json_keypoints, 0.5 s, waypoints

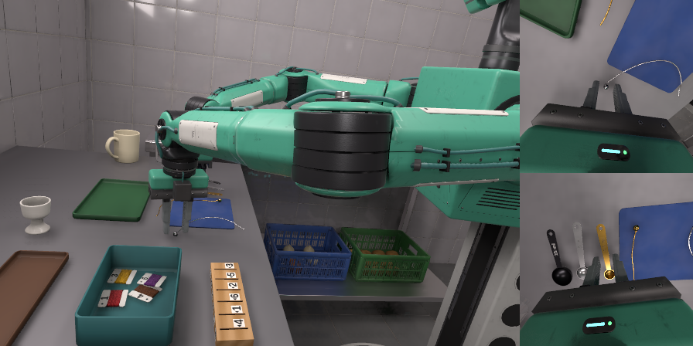R 680 -107 22, -4 -1 -100, -28 96 0, 24. L 684 132 22, 0 0 -100, -90 -43 0, 28. Camera 529 775 376, -1 -95 -31, -99 -4 13
{"right": {"points": [685.4, -104.9, 141.9, 686.2, -127.8, 22.1, 674.0, -85.5, 22.0]}, "left": {"points": [683.4, 131.2, 141.8, 661.9, 121.3, 21.7, 705.1, 142.1, 21.8]}}

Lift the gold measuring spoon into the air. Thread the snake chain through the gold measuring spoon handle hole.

{"right": {"points": [685.3, -104.5, 134.1, 686.3, -127.3, 14.3, 674.1, -85.1, 14.2]}, "left": {"points": [683.2, 132.1, 133.7, 661.9, 122.2, 13.6, 705.0, 142.9, 13.7]}}
